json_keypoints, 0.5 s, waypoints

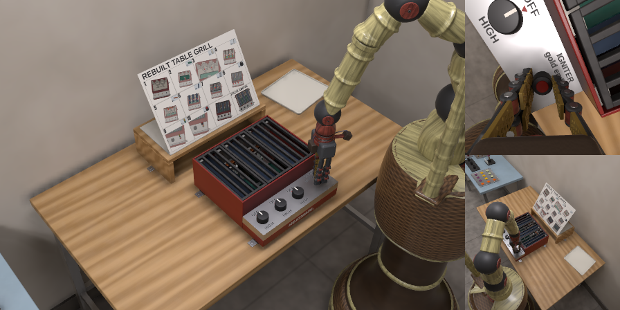R 331 230 106, 0 0 -100, 85 -53 0, 28. Base. Camera -339 1401 1503, 48 -53 -70, -74 -67 0
{"arm": {"points": [331.7, 230.4, 225.6, 311.1, 242.5, 105.6, 351.8, 217.2, 105.7]}, "base": [0.0, 0.0, 0.000]}

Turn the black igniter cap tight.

{"arm": {"points": [330.3, 230.2, 226.4, 329.9, 248.5, 106.2, 328.1, 209.6, 106.6]}, "base": [-0.2, -0.6, 0.000]}
